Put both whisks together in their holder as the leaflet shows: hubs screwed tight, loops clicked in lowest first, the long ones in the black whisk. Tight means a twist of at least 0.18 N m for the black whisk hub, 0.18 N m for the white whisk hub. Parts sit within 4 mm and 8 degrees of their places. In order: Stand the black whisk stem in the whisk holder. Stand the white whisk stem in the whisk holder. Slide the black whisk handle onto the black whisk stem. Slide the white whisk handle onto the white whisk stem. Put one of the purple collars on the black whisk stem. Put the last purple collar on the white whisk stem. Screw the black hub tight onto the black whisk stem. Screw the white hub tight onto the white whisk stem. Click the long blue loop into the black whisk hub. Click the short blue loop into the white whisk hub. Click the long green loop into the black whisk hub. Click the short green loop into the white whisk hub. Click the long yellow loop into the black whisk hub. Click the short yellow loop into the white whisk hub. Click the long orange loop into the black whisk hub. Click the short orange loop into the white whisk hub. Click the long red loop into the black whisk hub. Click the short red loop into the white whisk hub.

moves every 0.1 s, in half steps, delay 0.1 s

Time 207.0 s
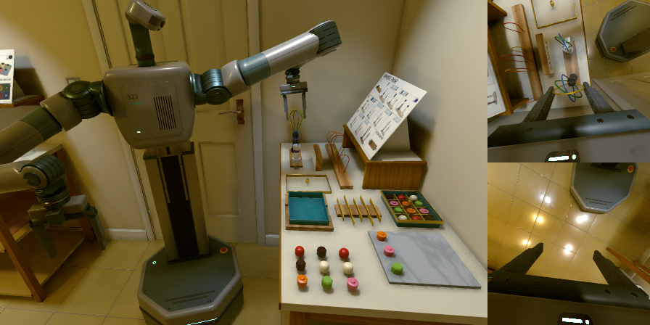C527 R372642401500600500598500519128e290586418 L561611585508599486401510514073e572515518

hold
hold
hold
hold
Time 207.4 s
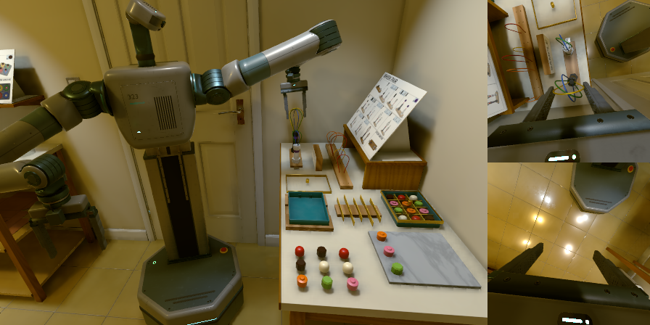C527 R372642401500600500598500519128e290586418 L561609585508599486401510514073e571514517

hold
L496506502
L496512502
L496514502
L498506502500500500510
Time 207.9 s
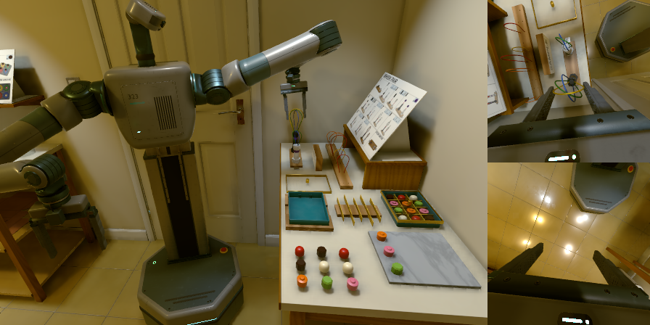C527 R372642401500600500598500519128e290586418 L561610585508599486401510514073e571515517

L498500502500500500509
hold
hold
L498496502
L496476504
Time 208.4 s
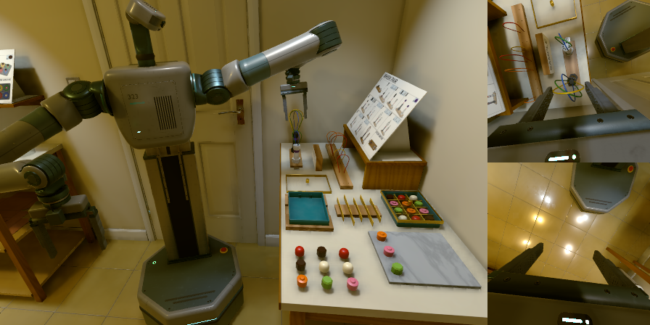C527 R372642401500600500598500519128e290586418 L561611585508599486401510514082e572515517

L493450508
L491416511
L493394512
L515398487502500502500
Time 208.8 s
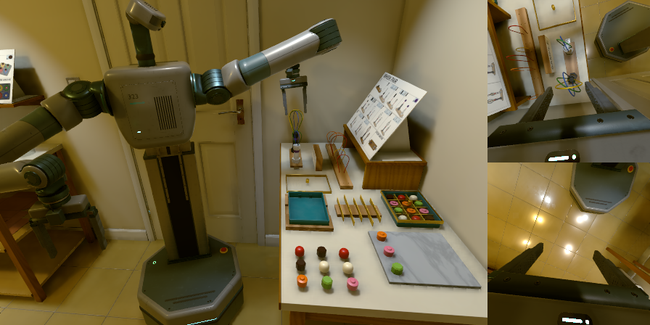C527 R372642401500600500598500519128e290586418 L561601586508599486401510514082e571513516

L541422459504500502480
L567460430506500504500
L580492415506498504500
L586514410506498504500
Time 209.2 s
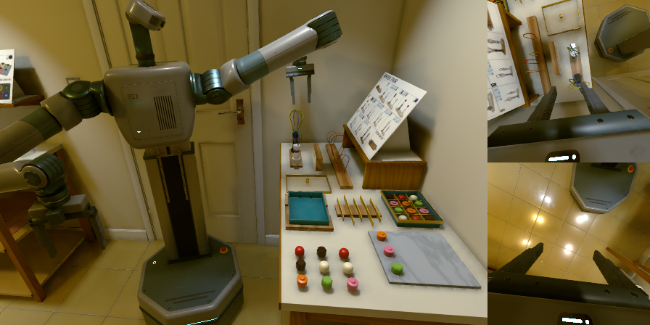C527 R372642401500600500598500519128e290586418 L568589579506599489401508514062e568508506

L586528412506498504500
L584540413508498503500
L582548415506498502500
L580556415506498502500
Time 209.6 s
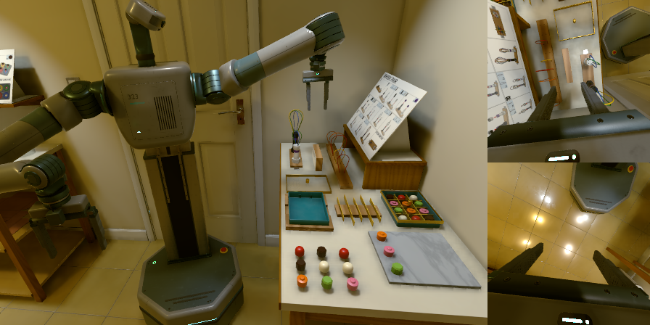C527 R372642401500600500598500519128e290586418 L584595563503600494401504513062e564509489

L578560417506500502500e488528441
L576564421506500502500
L571570425506500502500
L558584440
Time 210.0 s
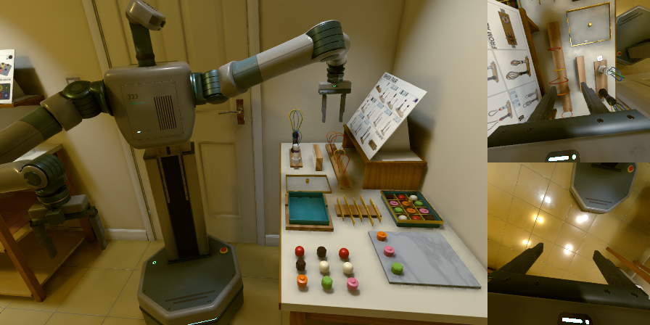C527 R372642401500600500598500519128e290586418 L598606548501600498401501512062e562514478

L541602455502498500500
L522616477
L509622491
L500612500500500498500e521544519
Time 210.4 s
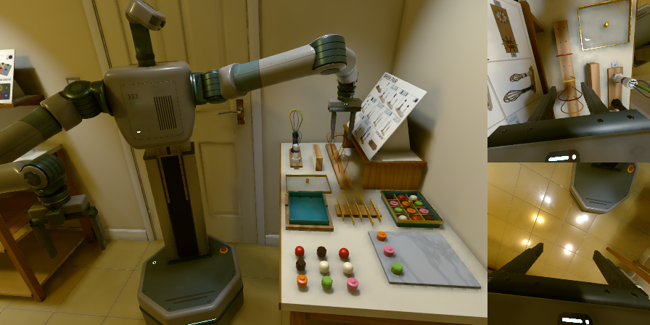C527 R372642401500600500598500519128e290586418 L605624541500600499401500511062e564524474

L498596502e517536517
L498574502e513528515
L498556500
L498532500
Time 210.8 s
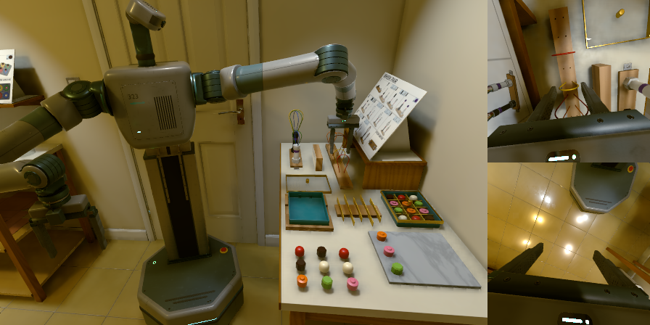C527 R372642401500600500598500519128e290586418 L605641541500600500401500512062e567531478

L498514502
hold
hold
hold
hold
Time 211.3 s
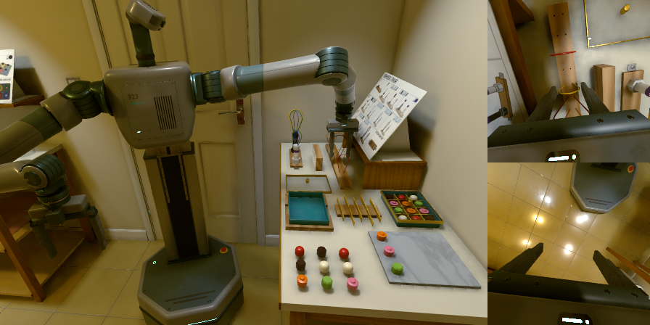C527 R372642401500600500598500519128e290586418 L605644541500600500401500512062e568533479

hold
L498496500
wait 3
L496500500
L496500498500500500460
L496500498500500500460
L498498498500500500460
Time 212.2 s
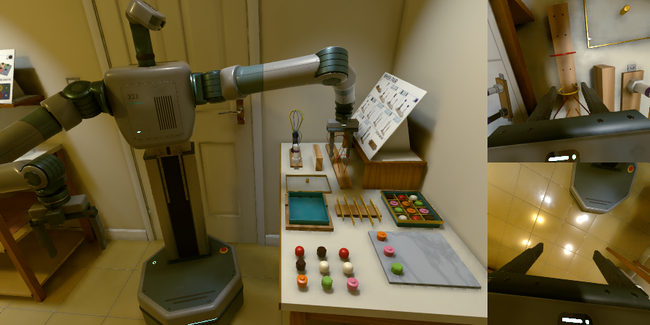C527 R372642401500600500598500519128e290586418 L605644540500600500401500512060e568533479

L498498500500500500490
L498498500500500500490
L498498500500500500490
hold
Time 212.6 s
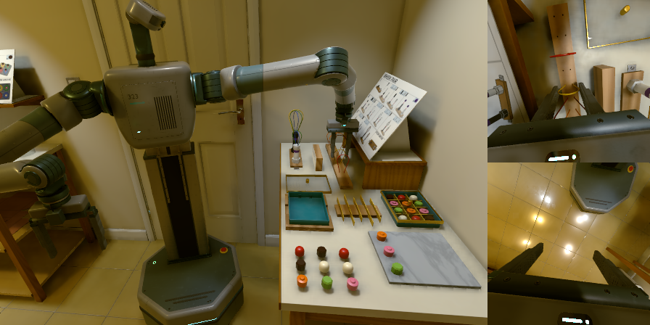C527 R372642401500600500598500519128e290586418 L605644540500600500401500512052e568533478

hold
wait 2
L498476500
L496452500
L496416500
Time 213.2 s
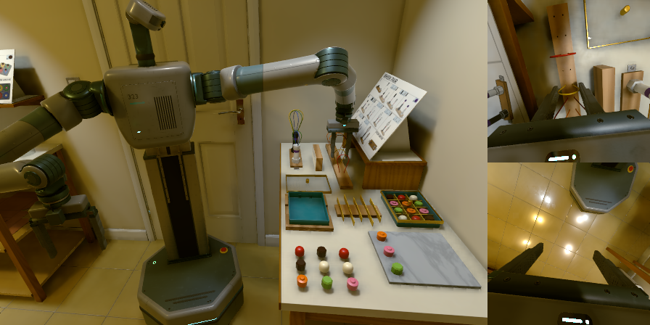C527 R372642401500600500598500519128e290586418 L605644540500600500401500512052e568533478

L496392504
L483380507498500500500e475444480
L463382514e473442482
L436398522e473440486
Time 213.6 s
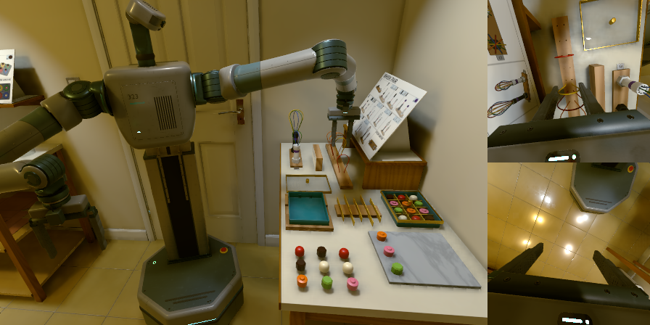C527 R372642401500600500598500519128e290586418 L604627540501600500401501512052e564526474

L414412528498498502500e475448486
L400424531
L394430533496498502500
L391434535
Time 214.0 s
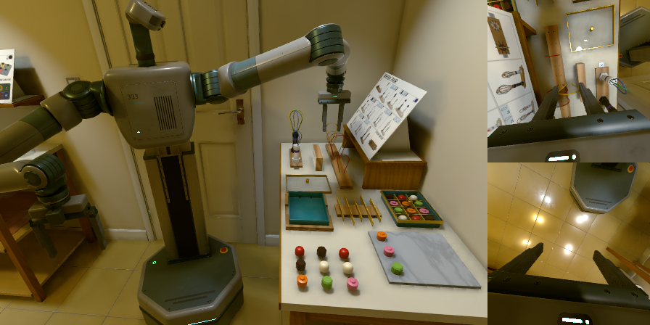C527 R372642401500600500598500519128e290586418 L592611544501600499401501511052e560516472

L387440536496498504500
L383454536
L383468536496498504500
L398484533
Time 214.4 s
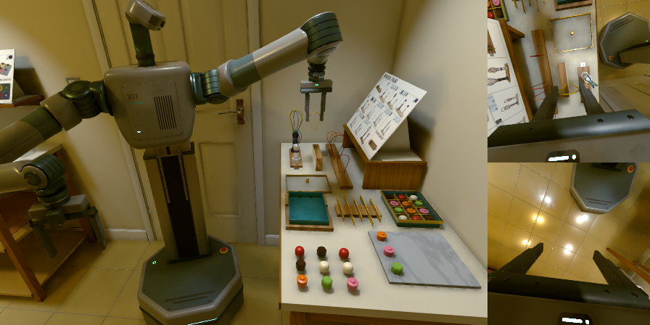C527 R372642401500600500598500519128e290586418 L573601550501600496401501510052e557509473

L420494527498498502500
L451500517
L475500508
hold
